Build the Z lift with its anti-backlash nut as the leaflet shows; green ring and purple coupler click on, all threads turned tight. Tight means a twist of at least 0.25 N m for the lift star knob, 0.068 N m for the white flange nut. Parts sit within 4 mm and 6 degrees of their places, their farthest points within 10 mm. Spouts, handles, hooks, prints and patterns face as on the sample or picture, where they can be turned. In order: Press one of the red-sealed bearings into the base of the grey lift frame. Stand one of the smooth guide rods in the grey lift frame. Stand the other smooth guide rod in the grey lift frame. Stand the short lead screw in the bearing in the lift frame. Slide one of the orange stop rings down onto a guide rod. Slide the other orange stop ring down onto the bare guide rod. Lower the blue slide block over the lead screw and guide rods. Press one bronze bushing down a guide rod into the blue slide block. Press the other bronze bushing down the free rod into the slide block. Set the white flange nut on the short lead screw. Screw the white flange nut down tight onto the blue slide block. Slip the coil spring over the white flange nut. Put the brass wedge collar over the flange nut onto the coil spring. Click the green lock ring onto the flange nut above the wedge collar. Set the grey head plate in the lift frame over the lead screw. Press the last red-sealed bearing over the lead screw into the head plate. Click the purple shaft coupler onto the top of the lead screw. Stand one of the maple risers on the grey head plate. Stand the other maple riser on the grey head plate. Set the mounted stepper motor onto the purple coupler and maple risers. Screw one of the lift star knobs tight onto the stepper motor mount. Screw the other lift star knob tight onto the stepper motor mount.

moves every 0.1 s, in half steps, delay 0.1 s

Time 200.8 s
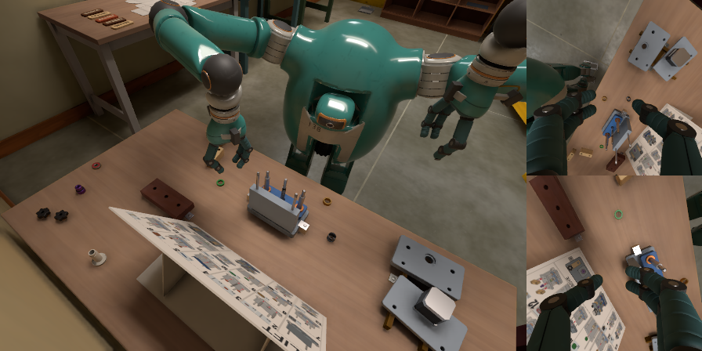C549 R486621359501600500581500559031t500475645i512524646m488524647e449563424 L601588354500600501486501401050t500534646i512467647m488467646e671554358

R469508486501486502500
hold
hold
hold
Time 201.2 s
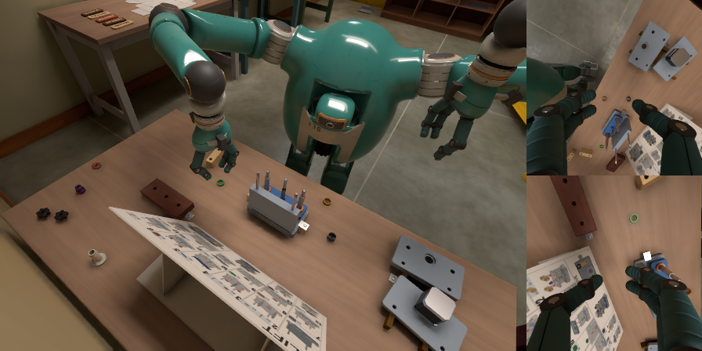C549 R480622357500600500575500566031t500475645i512524646m488524647e448565425 L601588354500600500486501401050t500534646i512467647m488467646e671554358

hold
hold
R502500499
hold
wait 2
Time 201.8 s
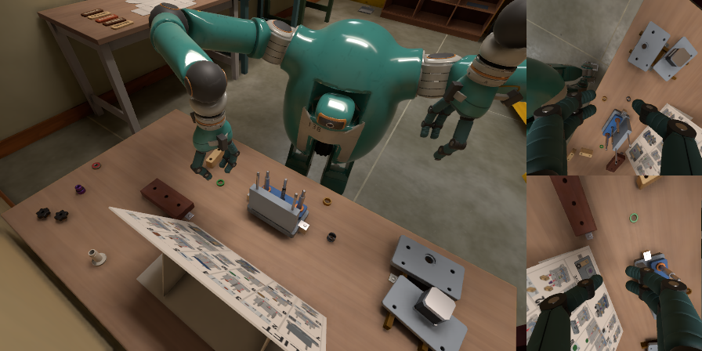C549 R481622357500600500575500566031t500475645i512524646m488524647e448565424 L601588354500600501486501401050t500534646i512467647m488467646e671554358

B501499500
B507494500
B515487501
B523480501
R492504496 B530474501
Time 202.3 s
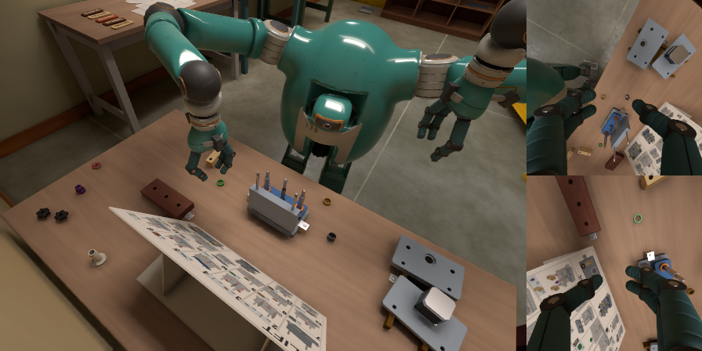C549 R475622353499600500575501566031t500475645i512524646m488524647e442565421 L595588351500600500486500401050t500534646i512467647m488467646e665554354

R495502498 B535470502
B536468502
B535469502
B533471501
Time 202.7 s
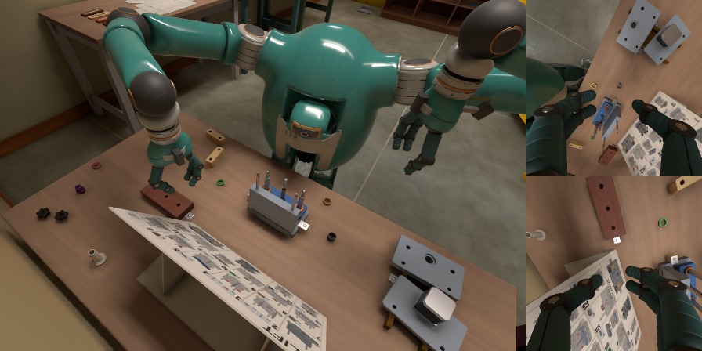C549 R456622342500600500575500567031t500475645i512524646m488524647e423565410 L577589341500600501487501401050t500534646i512467647m488467646e647554345

B527476501
B520482501
B512490501
R506496504498500501500
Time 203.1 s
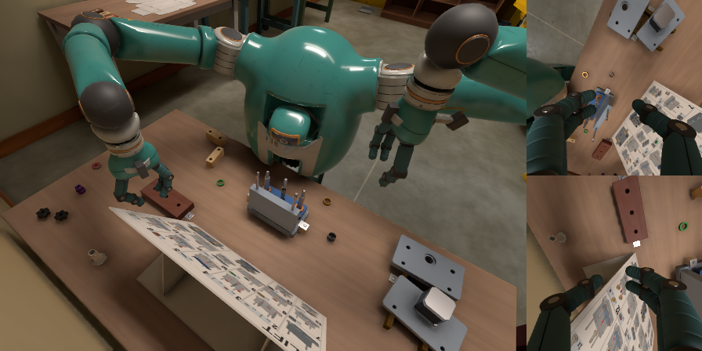C549 R445623336500600500574500567031t500475645i512524646m488524647e413565404 L566589335501600501487501401050t500534646i512467647m488467646e637554340

hold
hold
hold
hold
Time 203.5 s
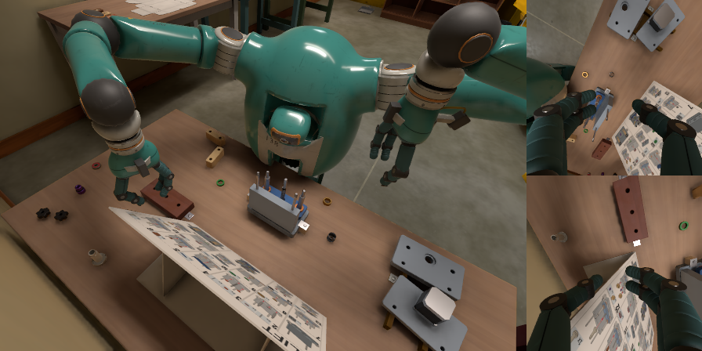C549 R446622336500600499574501567031t500475645i512524646m488524647e412564404 L567588335500600500487501401050t500534646i512467647m488467646e636554340

hold
hold
hold
hold
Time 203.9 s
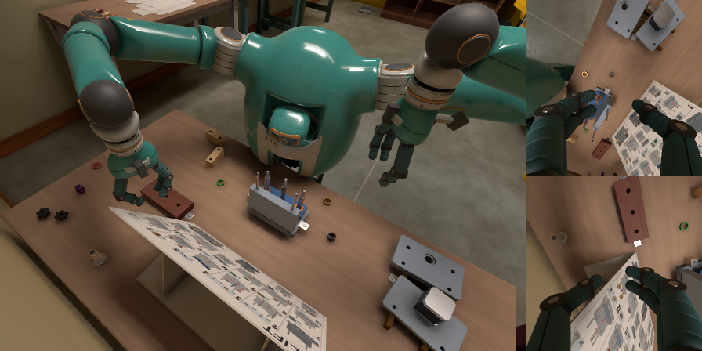C549 R446622336500600500574501567031t500475645i512524646m488524647e412564404 L566588335500600501487501401050t500534646i512467647m488467646e636554339

hold
R477506489500490500500
R451512477500478500500
R429520469500470500500
R413524461500462500500
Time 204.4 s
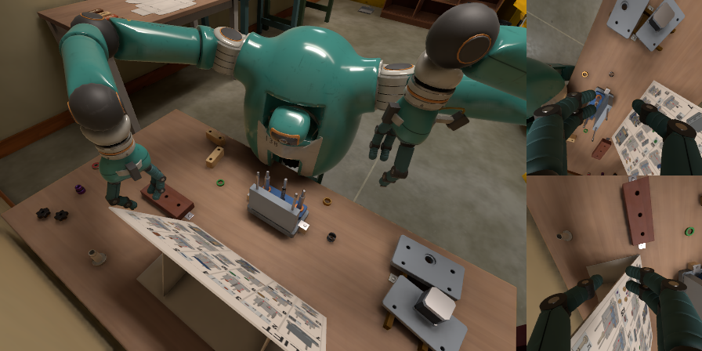C549 R440623334500600500569500572031t500475645i512524646m488524647e412566404 L566588335500600501487501401050t500534646i512467647m488467646e636554339

R408528457500460500500
R408534457498458501500
R411546460498458501500
R419556464498458501500
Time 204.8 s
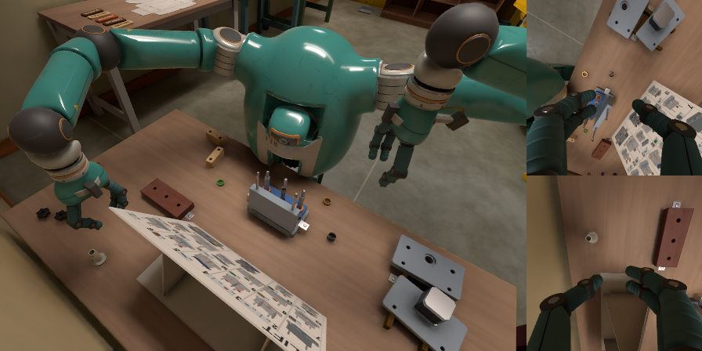C549 R418631324500600500541500591031t500475645i512524646m488524647e413573398 L566588335500600501487501401050t500534646i512467647m488467646e636554339

R433572469498458501500
R451582475499460503500
R471574485499466503500
R486558492498476501500
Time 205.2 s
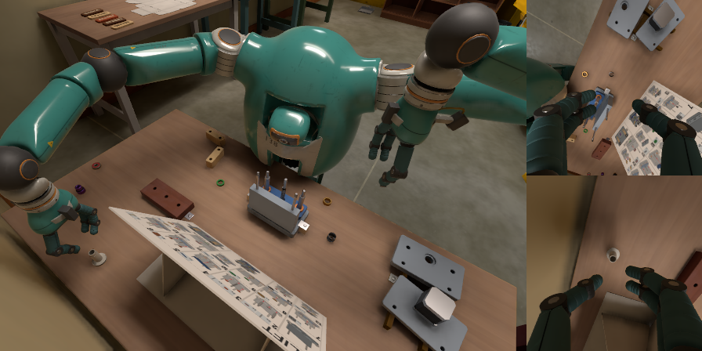C549 R405647319501600501512499599031t500475645i512524646m488524647e417583392 L566589335500600501487501401050t500534646i512467647m488467646e636554339

R495532498498488501500
hold
hold
hold
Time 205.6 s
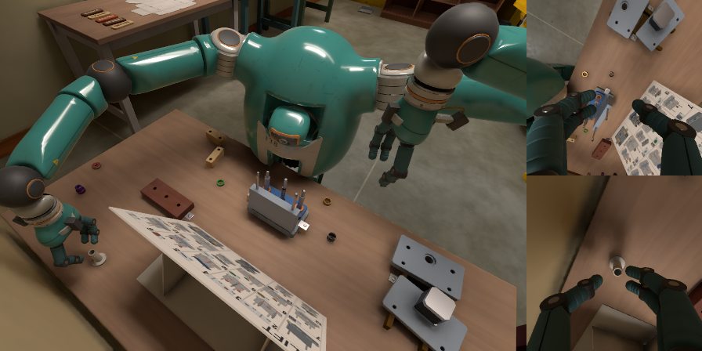C549 R404653318500600500504500600031t500475645i512524646m488524647e417585392 L566588335500600500487501401050t500534646i512467647m488467646e636554339

hold
R501514502
R502526506
R502536506
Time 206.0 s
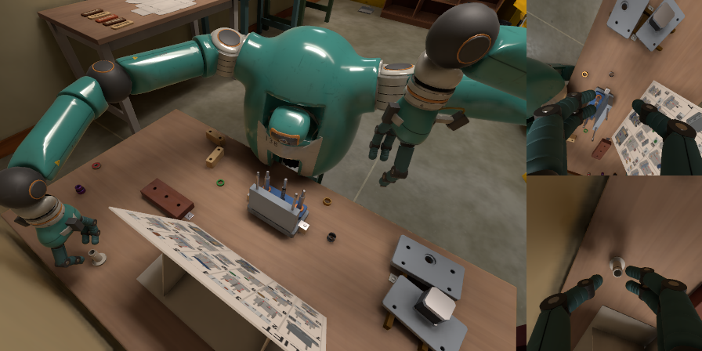C549 R404656319500600500504500600031t500475645i512524646m488524647e416586392 L566589335500600501487501401050t500534646i512467647m488467646e636554339

R499536503
R500530500
R500520500
R500510500
